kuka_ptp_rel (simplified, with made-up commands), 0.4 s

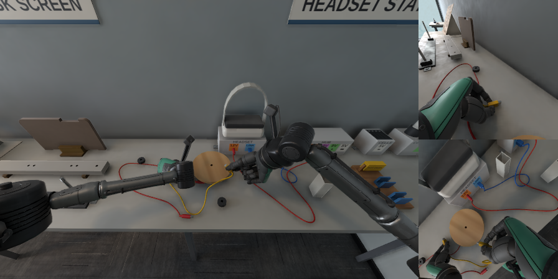R joints 35 43 -35 128 52 -90 137, 437 -69 137, 14 81 -57, 34 -58 -74, 0, tips 16 37 124, 17 55 125, 7 44 65, -10 42 58, -22 41 52. L joints 63 33 -88 99 12 -95 160, 550 137 14, 59 -14 -80, -24 -97 0, 0, tips 15 -37 124, 16 -56 125, 6 -43 72, -10 -40 64, -21 -39 58. Torso joints 261. Base. Head 0 35. Camera 135 0 522, 75 0 -66, 0 -100 0

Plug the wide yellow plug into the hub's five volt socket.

R: SET_thumb({thumb_x 1.1, thumb_y -0.1, thumb_z 0.8})
L: PTP_REL {A1 0.61, A2 0.57, A3 0.84, A4 1.59, A5 0.65, A6 -1.25, A7 -0.82}
L: SET_thumb({thumb_x 0.4, thumb_y 1.4, thumb_z 0.9})
L: SET_index({index_x 0.7, index_y -0.1, index_z 0.8})
L: SET_middle({middle_x 0.1, middle_y -0.3, middle_z -4.3})
L: SET_ring({ring_x 0.1, ring_y 0.0, ring_z -3.8})
L: SET_little({little_x -0.2, little_y -0.8, little_z -3.3})
